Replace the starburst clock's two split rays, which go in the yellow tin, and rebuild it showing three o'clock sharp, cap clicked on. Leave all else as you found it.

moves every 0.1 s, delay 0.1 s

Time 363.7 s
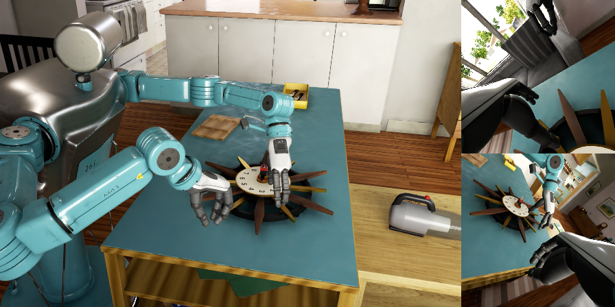C527 R491622417500600500585500553006t515536624i524558625m506557625e412601373 L531635464499600500488500599089t516506625i519398625m504405626e484594540

Lm500492499
hold
Lt500492501i501504501m500505499
L500500501t500488501i500510501m500511500
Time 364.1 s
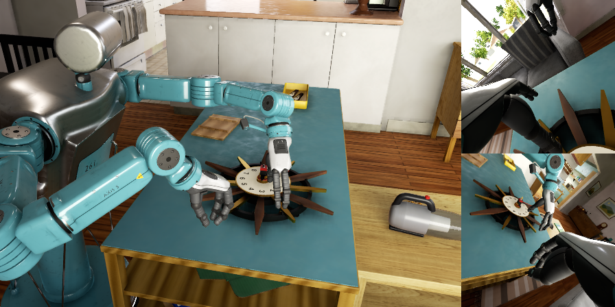C527 R491622417500600500585500553006t515536624i524558625m506557625e412601373 L531635464499600500488500599096t516512623i521394624m504394625e484594540

L500501502501500499500t499485501i500512501m500512500
Lt499488500i500512500m500513500
L501502500t500488500i500511500m500512500
L501504500t500487500i500511500m500512500
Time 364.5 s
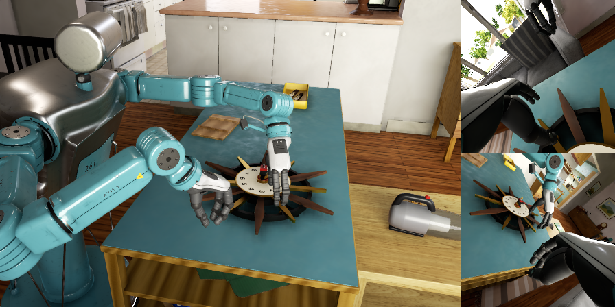C527 R491622417500600500585500553006t515536624i524558625m506557625e412601373 L531635464500600501488499599072t515496624i521409626m504409625e484594541

L500505500t500486500i500511500m500512500
L500504500t500488500i500511500m500512500
L500504500t500490500i500512500m500512500
L500505500t500491500i500512500m500511500
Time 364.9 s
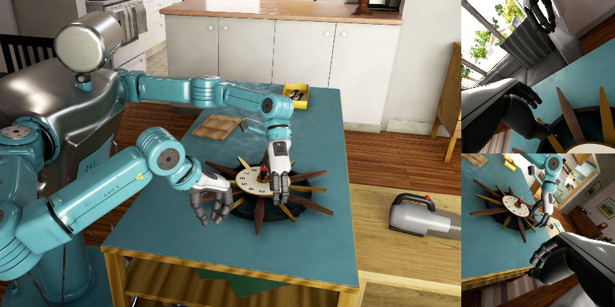C527 R491622417500600500585500553006t515536624i524558625m506557625e412601373 L531637464500600501488499599043t515481624i521422626m504424625e484595541

L500506500t500496499i500504499m500502499
L500506500t500501500i500502500m500501500
L500506500t500499500i500502500m500502500
L500506500t501490498i500509499m500505500
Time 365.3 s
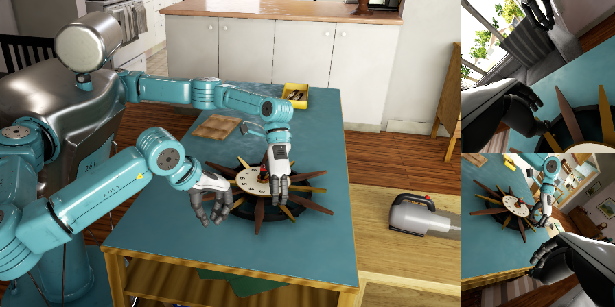C527 R491622417500600500585500553006t515536624i524558625m506557625e412601373 L531639464500600501488499599032t515476624i521430625m504429625e484597541

L500506500t500499500i500501500m500501500
L500507500t500496500i500503500m500501500
L500507500t499503501i500497500
L500508500i500499500
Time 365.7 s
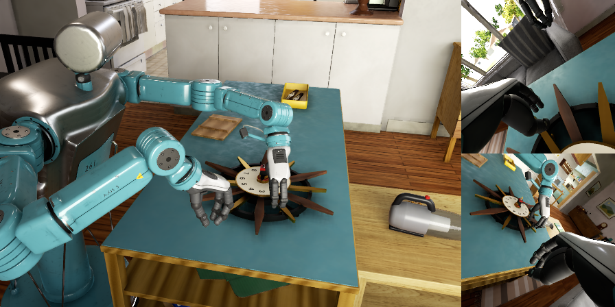C527 R491622417500600500585500553006t515536624i524558625m506557625e412601373 L531642464500600501488499599024t515472624i521434625m504432625e484598541

L500507500t500502500
hold
hold
hold
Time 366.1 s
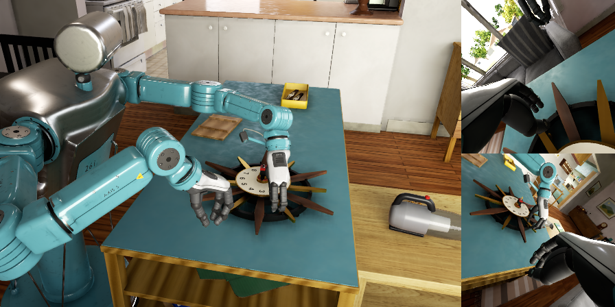C527 R491622417500600500585500553006t515536624i524558625m506557625e412601373 L531644464500600501488499599026t515474624i521433625m504433625e484600541

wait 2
L500502500
L500504500499501500500
L499506500
L499506500
